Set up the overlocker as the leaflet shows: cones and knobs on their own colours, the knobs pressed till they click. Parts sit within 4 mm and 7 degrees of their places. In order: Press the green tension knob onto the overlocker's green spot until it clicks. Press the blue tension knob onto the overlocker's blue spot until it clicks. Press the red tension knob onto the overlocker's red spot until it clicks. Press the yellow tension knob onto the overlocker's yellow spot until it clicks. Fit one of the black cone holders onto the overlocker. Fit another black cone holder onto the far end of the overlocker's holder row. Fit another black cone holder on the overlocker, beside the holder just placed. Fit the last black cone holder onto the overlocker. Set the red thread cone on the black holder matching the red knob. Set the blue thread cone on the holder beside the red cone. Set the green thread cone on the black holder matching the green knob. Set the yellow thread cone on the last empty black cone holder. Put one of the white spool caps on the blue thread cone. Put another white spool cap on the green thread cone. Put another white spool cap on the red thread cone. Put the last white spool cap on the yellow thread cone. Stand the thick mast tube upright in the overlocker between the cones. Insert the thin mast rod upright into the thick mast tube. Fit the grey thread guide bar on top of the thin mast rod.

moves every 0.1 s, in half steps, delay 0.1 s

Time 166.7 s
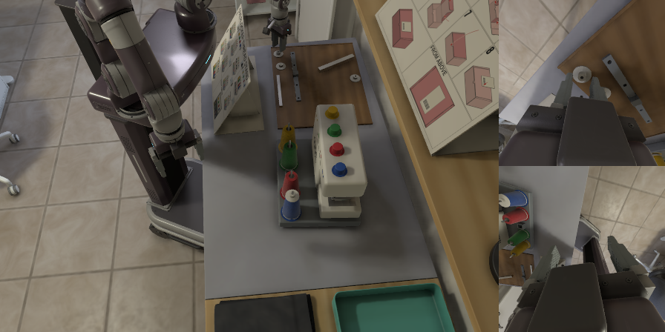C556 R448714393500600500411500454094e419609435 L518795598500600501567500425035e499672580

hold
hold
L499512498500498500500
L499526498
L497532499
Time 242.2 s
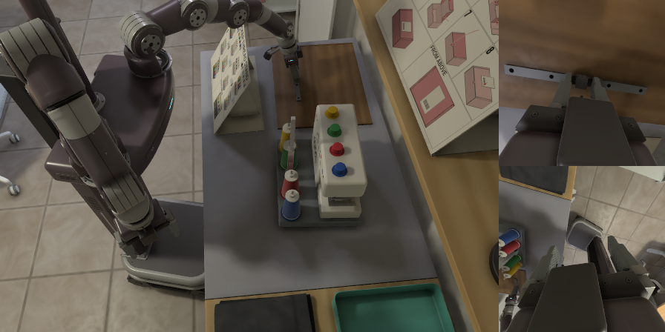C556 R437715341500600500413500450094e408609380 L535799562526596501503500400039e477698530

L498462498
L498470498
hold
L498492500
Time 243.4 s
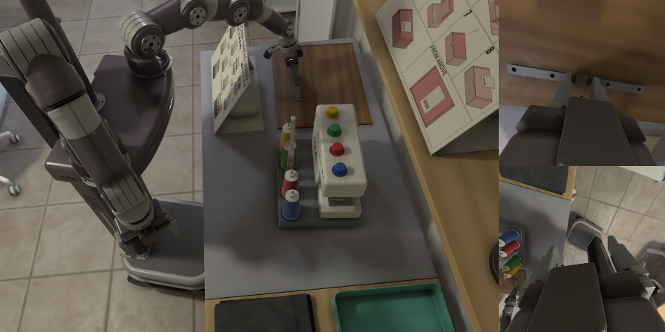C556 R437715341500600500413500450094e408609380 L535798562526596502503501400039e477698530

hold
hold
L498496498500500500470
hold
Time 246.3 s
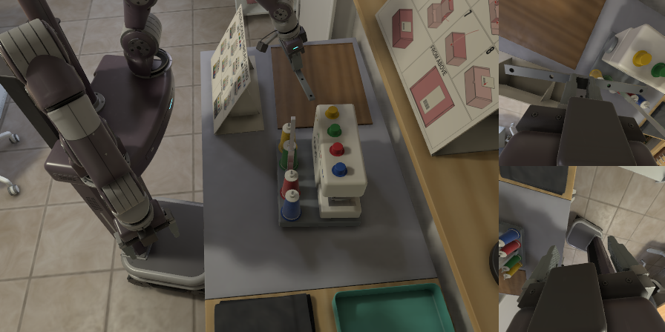C556 R437715340500600500413500450094e408609380 L528719486525597508529501404021e457621482

L489446395498508498500
L487450393500510500500
L489452391500514500500
L489458391498520500500
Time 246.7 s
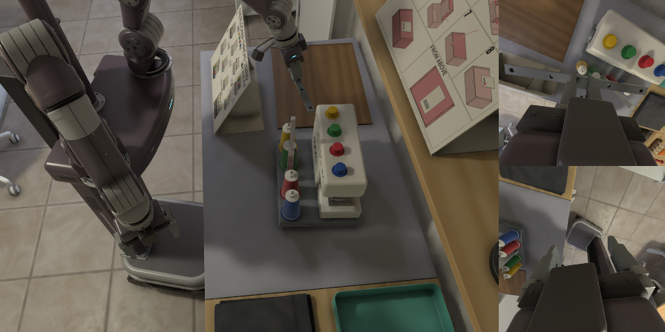C556 R437715340500600500413500450094e408609380 L526709467526596507525501403021e453619476

L488466387498526500500
L488476387498528500500
L490500399498524500500
L489522415498520500500
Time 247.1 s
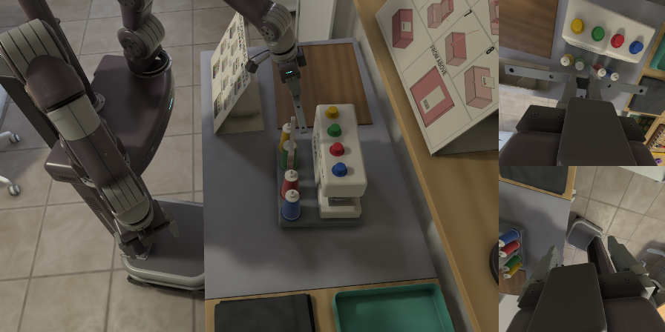C556 R437715340500600500413500450094e408609380 L524703444527596503509501400021e451618469

L494536448498514500500
L498536480
L498524498
hold
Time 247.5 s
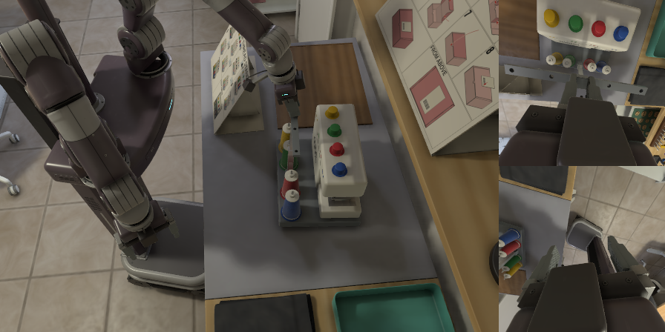C556 R437715340500600500413500450094e408609380 L523709432526596500499500400021e454622463

hold
hold
hold
hold
hold
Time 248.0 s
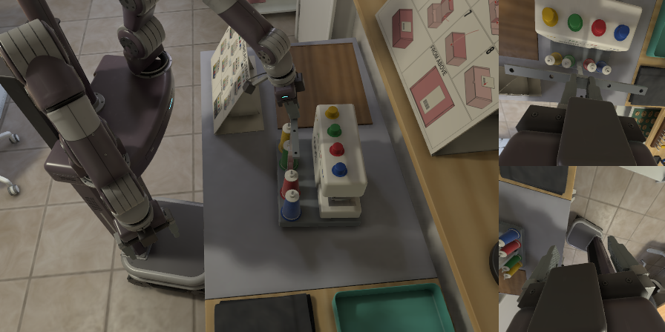C556 R437715340500600500413500450094e408609380 L523710432526596499499500400021e454622463

L497500504
hold
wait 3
L498502502
L498506502
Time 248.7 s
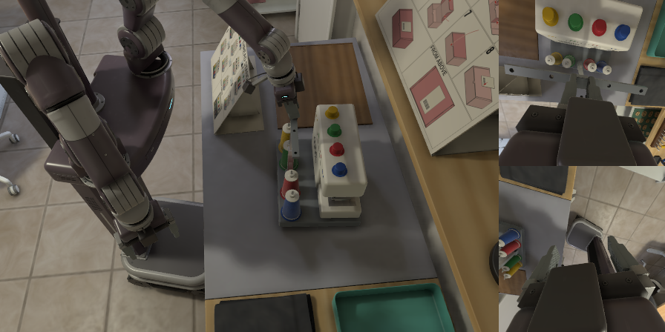C556 R437715340500600500413500450094e408609380 L523710432526596499499500400021e454622463

L498508502
L498508502
L498510502
L498510502
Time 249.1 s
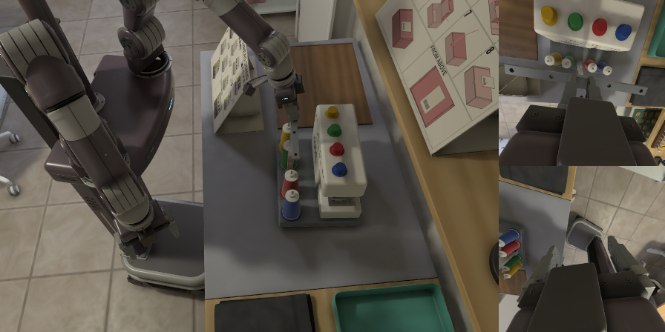C556 R437715340500600500413500450094e408609380 L523712432526596499499500400021e455623463

L498510502500500498500
L496510502
L496510502
L498510502
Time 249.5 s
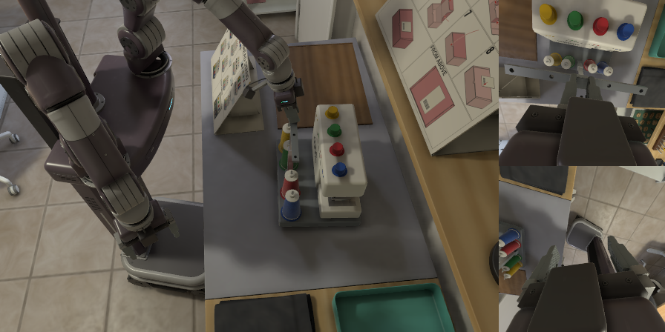C556 R437715340500600500413500450094e408609380 L523715432527596499499500400021e455623462

L498508502
L498504502
hold
hold
L498500502500500500513
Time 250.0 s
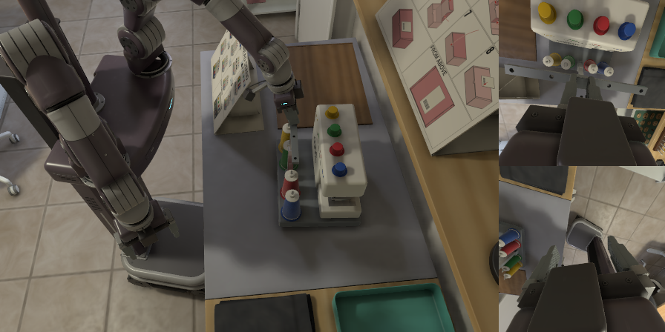C556 R437715340500600500413500450094e408609380 L523716432527596499499500400021e456624462

hold
hold
hold
L492494503
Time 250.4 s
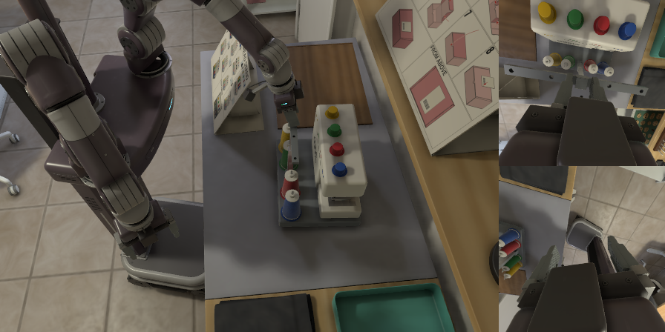C556 R437715340500600500413500450094e408609380 L523717432527596499499500400034e456624462

L476482503500502500500
L456470501500504500500
L436462502500508500500
L424460501500510500500
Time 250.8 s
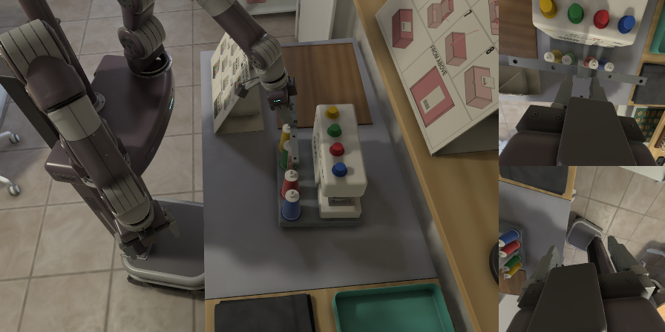C556 R437715340500600500413500450094e408609380 L517713432527596499497500400034e452621463

L420462502500510500500
L422468502500510502500
L438474504500508502500
L458482503500506502500
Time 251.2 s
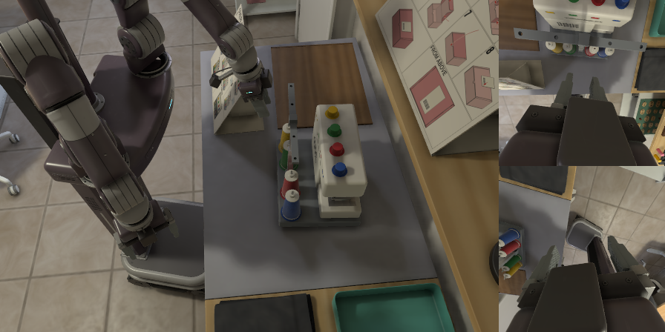C556 R437715340500600500413500450094e408609380 L500705432528596497489500401034e437613469

L480490500
hold
L500500502
hold
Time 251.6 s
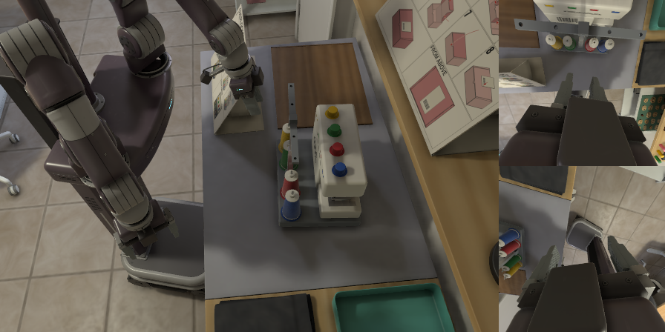C556 R437715340500600500413500450094e408609380 L497704432527596496488500401034e435612470

hold
hold
hold
hold
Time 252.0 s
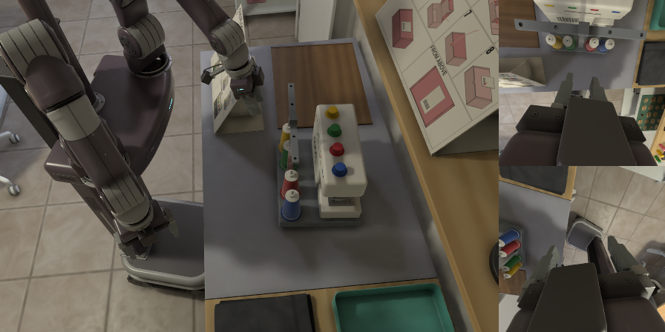C556 R437715340500600500413500450094e408609380 L497704432527596497488500401034e435613470

hold
hold
hold
hold
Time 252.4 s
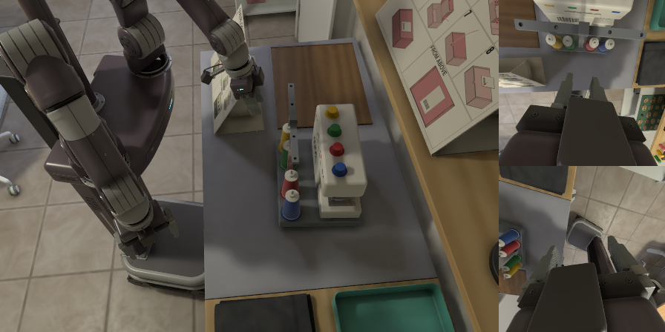C556 R437715340500600500413500450094e408609380 L497704432527596497488500401034e435613470

done
